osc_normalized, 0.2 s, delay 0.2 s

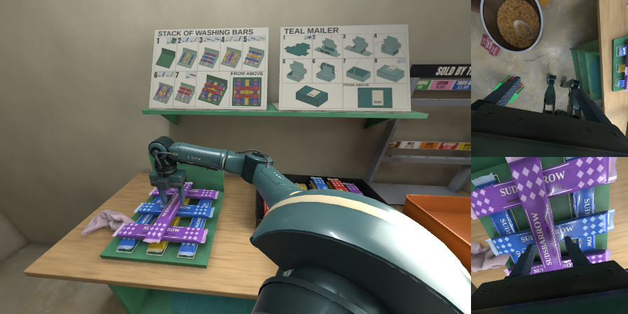R 533 -316 108, 1 0 -100, -87 -49 -1, 59. L 423 228 361, 0 0 -100, 0 -100 0, 110. Base. Head -55 26. Camera 82 -75 506, 52 -74 -44, -82 -57 0

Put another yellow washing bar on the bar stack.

[-0.258, -0.148, 0.011, -0.004, -0.004, -0.014, -0.06, 0.000, 0.000, 0.000, 0.000, 0.000, 0.000, -1.00, 0.000, 0.000, 0.000, 0.000, 0.000]
